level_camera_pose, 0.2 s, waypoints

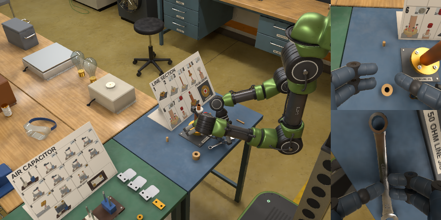R 257 1310 1213, 0 100 0, -50 1 86, 4, tips 0 -11 129, 12 11 131, -12 11 131. L 81 1114 1129, -45 76 47, 73 1 68, 23, tips 0 21 129, 12 -20 131, -12 -20 130. Base. Camera 2200, -2 66 75, 100 4 0
R564828553500600500450501586004t500500500i500500500m500500500 L520778532455576547573501568023t500500500i500500500m500500500 B500500500

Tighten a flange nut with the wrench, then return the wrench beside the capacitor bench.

R564822553500600500450500586000t500508495i500493496m500493496 Lt500499500
